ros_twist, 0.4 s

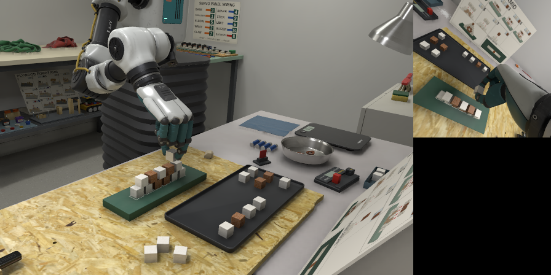R 561 -385 124, 0 -1 -100, 99 17 0, 7, tips 15 30 124, 16 61 126, 7 44 65, -10 42 58, -21 41 53. Base. Camera 1059 -803 399, -65 67 -35, 70 71 6

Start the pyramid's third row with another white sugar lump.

twist: {linear: {x: -0.072, y: -0.078, z: -0.014}, angular: {x: 0.00, y: -0.01, z: -0.06}}
gripper: {position: 0.000}
thumb: {thumb_x: 0.002, thumb_y: 0.010, thumb_z: -0.003}
index: {index_x: 0.001, index_y: -0.009, index_z: -0.003}
middle: {middle_x: 0.000, middle_y: 0.000, middle_z: 0.000}
ring: {ring_x: 0.000, ring_y: 0.000, ring_z: 0.000}
little: {little_x: -0.002, little_y: 0.000, little_z: -0.001}
cmd_vel: {linear: {x: 0.000, y: 0.000}, angular: {z: 0.000}}
